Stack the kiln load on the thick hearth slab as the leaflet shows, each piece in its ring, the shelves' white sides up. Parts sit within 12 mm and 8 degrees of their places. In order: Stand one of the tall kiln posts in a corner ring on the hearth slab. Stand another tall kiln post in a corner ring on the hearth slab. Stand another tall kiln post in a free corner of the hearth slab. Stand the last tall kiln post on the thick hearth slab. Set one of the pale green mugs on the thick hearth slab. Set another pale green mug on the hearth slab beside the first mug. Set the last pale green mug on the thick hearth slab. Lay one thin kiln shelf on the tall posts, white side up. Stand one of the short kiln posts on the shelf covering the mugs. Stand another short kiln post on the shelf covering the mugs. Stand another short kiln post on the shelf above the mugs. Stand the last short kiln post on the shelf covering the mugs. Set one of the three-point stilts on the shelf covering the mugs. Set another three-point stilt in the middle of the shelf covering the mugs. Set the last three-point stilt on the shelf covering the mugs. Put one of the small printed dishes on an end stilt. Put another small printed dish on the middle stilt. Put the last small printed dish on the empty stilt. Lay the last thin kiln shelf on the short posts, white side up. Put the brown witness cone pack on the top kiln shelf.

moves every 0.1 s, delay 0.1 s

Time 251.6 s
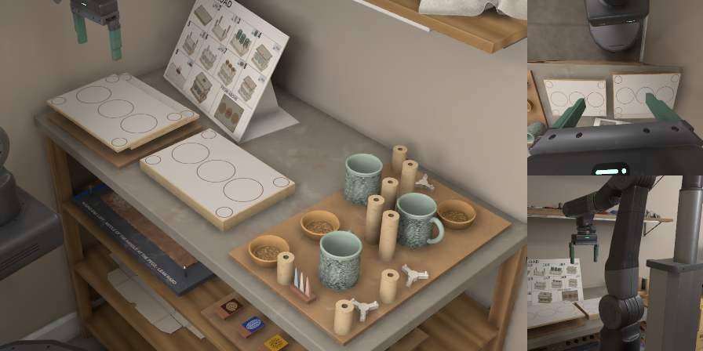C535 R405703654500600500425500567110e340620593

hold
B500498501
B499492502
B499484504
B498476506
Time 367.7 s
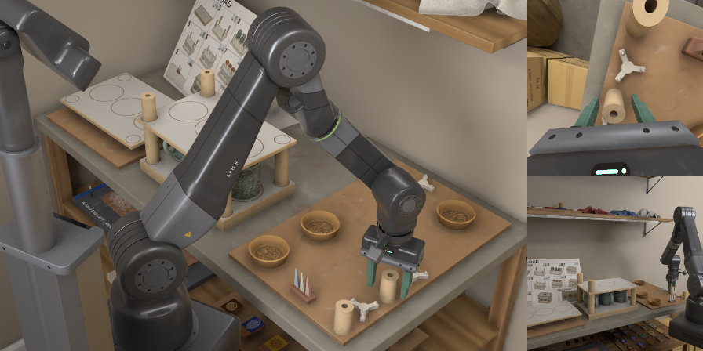C535 R558775541500600500411500545058e504640536

R499499500500500500461
hold
R498498500
R497490503
R494482509
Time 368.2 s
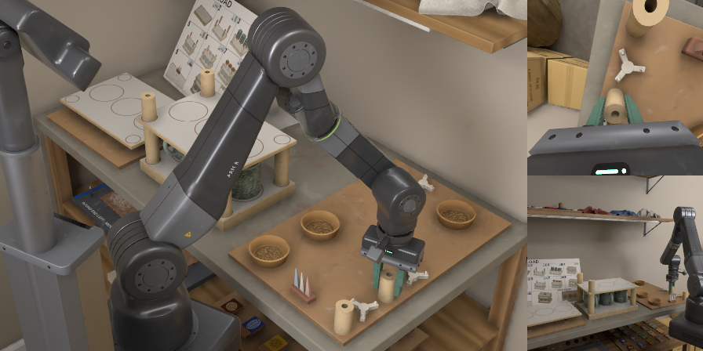C535 R558775541500600500411500545033e504640536

R487478521
R480477532500499500500
R476477540500498500500
R475478542500498500500
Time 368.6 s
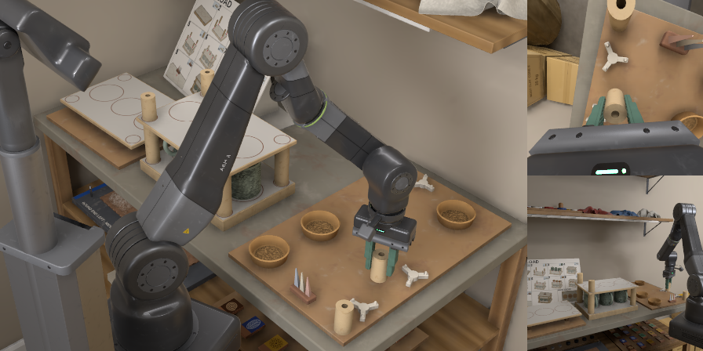C535 R553766549500600500410500544033e496636538

R474479542500498500500
R474479542501497500500
R474479543
R475480543501498501500
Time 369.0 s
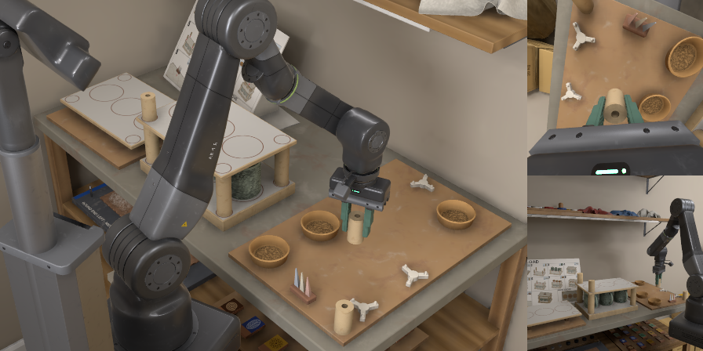C535 R542757568501600499409501541033e483631542

R475480543500497501500
R475480542500497500500
R475480543501498500500
R474481543501498500500
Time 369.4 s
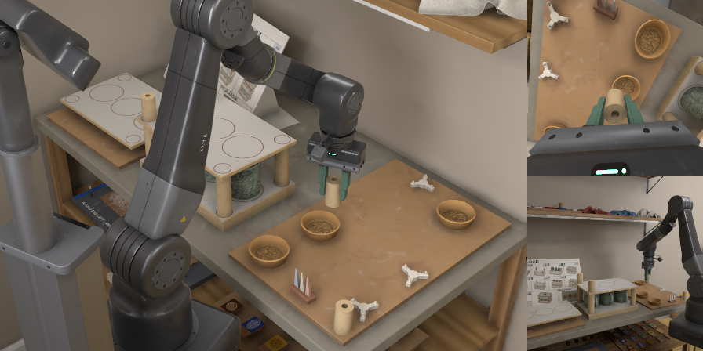C535 R531749587500600499407501537033e475629546

R474481542500498500500
R475481542500498501500
R475482543501497501500
R475483543
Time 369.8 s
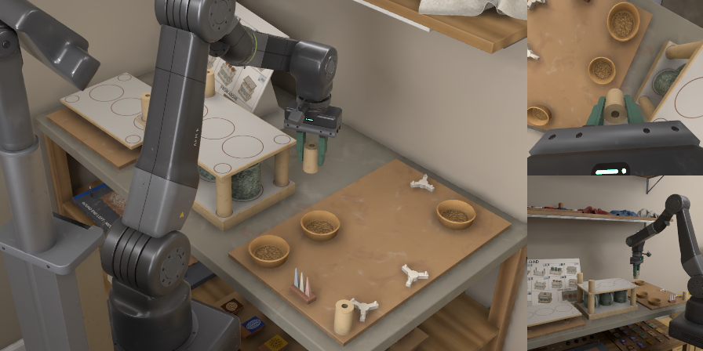C535 R520741606500600499406500535033e468629550

R475485542500498500500
R476488539
R481494531501499500500
R488499520
